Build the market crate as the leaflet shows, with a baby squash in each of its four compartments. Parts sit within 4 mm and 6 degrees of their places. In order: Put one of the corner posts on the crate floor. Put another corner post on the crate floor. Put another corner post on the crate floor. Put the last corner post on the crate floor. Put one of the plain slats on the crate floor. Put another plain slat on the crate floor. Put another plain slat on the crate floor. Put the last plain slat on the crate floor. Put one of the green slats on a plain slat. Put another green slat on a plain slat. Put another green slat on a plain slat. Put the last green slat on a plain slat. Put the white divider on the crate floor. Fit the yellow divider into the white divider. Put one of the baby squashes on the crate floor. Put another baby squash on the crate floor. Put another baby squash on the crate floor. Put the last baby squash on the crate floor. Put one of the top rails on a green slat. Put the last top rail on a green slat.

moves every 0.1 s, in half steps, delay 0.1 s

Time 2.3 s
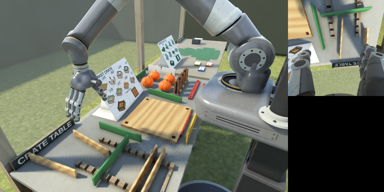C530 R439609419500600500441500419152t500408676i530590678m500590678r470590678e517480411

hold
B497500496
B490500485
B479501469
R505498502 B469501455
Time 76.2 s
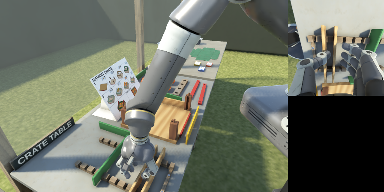C530 R495647359493600503411492544031t500472676i530526678m500526678r470526678e549492354

R503536501i500495500
R502538499t500505500i500495500m500495500r500495500
R500524500t500504500i500495500m500496500r500495500
R500510500t500504500i500495500m500496500r500495500
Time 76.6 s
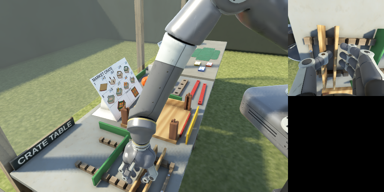C530 R495654359492600504411491544019t500478676i530519678m500520678r470520678e546497354

Rt500504500i500495500m500495500r500495500
Rt500504500i500495500r500495500
Rt500504500i500495500m500495500r500495500
Rt500504500i500495500m500495500r500495500
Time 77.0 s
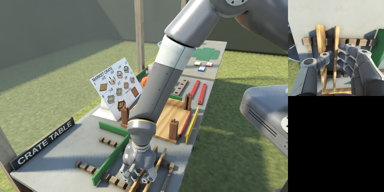C530 R495654358492600503411491544010t500482676i530514678m500515678r470514678e546497354

Rt500499500i500495500m500495500r500495500
Rt500499500i500500499m500495500r500500499
Rt500506498i500497499m500498499r500497499
Rt500518493i500493497m500495497r500493497
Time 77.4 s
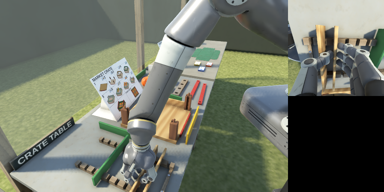C530 R495654358492600503411491544007t500481676i530512678m500511678r470512678e546497354

Rt500527487i500487495m500490495r500487495
Rt500528486i500485494m500487494r500485494
R500496500i500484493m500486494r500485493
R501480502t500526487
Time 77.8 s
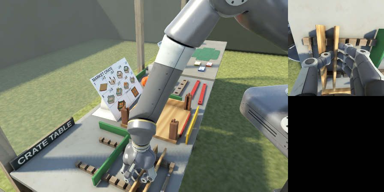C530 R495654358492600503411491544004t500484675i530511678m500512678r470512678e546497354

R501456502
R502426504500498500500
R504402507500492500500
R510386524502472499500
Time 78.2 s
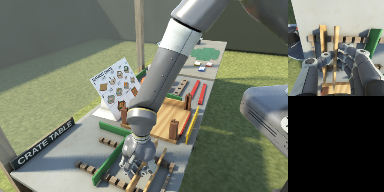C530 R496639359491600503410491542004t500484675i530511678m500511678r470512678e553485355

R516382546503450496500
R523396573503434496500
R529416595504428498500e566446584
R534444606504428498500e555464584
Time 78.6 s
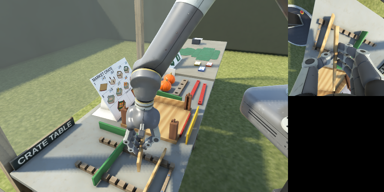C530 R500616374491600502400491497004t500484675i530511678m500511678r470511678e568469370

R536466609503432496500e546480584
R537482611502434499500e540492585
R537492616502432499500
R538498617503432501500
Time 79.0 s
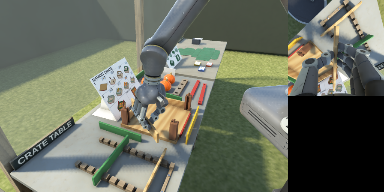C530 R508611399491600499416492447004t500484675i530511678m500511678r470511678e577467390

R538502617503432501500
R539506615503436501500
R537508611503448501500
R528514589503466501500
